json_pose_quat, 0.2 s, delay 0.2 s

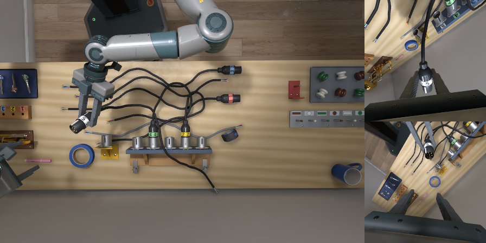R 683 -275 435, -6 -11 -99, 97 25 -9, 75. L 617 -113 309, 67 -55 -49, 71 68 21, 40. Base. Camera 676 216 1132, 5 -2 -100, 28 96 0
{"right": {"position": [0.683, -0.275, 0.435], "rotation": [0.009, 0.611, 0.789, -0.062], "gripper": 0.075}, "left": {"position": [0.617, -0.113, 0.309], "rotation": [0.493, 0.387, 0.771, -0.110], "gripper": 0.040}, "base": [0.000, 0.000, 0.000]}

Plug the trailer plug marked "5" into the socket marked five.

{"right": {"position": [0.688, -0.322, 0.434], "rotation": [0.009, 0.530, 0.847, -0.038]}, "left": {"position": [0.609, -0.080, 0.282], "rotation": [0.411, 0.265, 0.858, -0.157], "gripper": 0.030}}
